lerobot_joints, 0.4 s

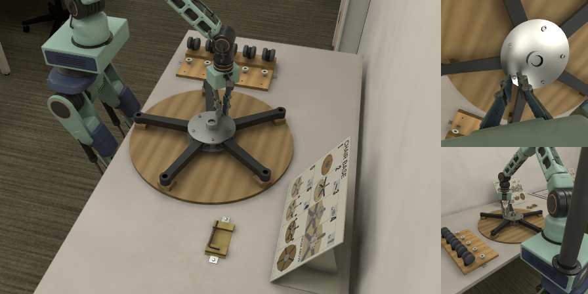R joints 31 47 25 92 -25 48 -131, 557 -131 81, 0 0 -100, -71 -70 1, 15. Torso joints 386. Base. Camera 848 -1335 1116, -17 69 -70, 97 25 1
{"j1.pos": 31.4, "j2.pos": 46.6, "j3.pos": 25.2, "j4.pos": 91.5, "j5.pos": -25.0, "j6.pos": 47.8, "j7.pos": -130.7, "grip.pos": 11, "t1.pos": 386.3, "forward.pos": 0.0, "left.pos": 0.0, "turn_left.pos": 0.0}

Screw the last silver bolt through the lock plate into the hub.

{"j1.pos": 31.8, "j2.pos": 46.5, "j3.pos": 25.5, "j4.pos": 91.8, "j5.pos": -24.9, "j6.pos": 47.4, "j7.pos": -131.4, "grip.pos": 0, "t1.pos": 386.4, "forward.pos": 0.1, "left.pos": 0.0, "turn_left.pos": 0.0}
